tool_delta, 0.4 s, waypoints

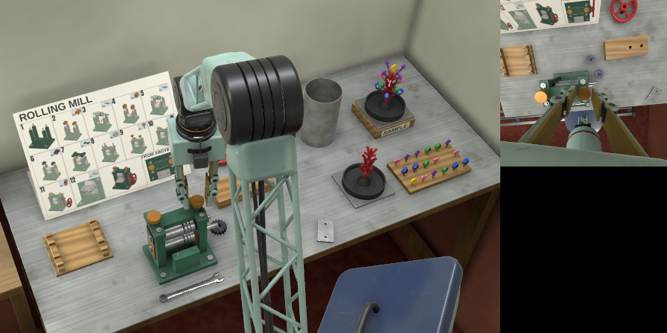R -68 1410 1169, 0 100 0, 98 0 22, 42. Base. Camera 1611, 3 74 67, 100 -4 0

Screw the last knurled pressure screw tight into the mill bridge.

R500500500500500426500 B500500500
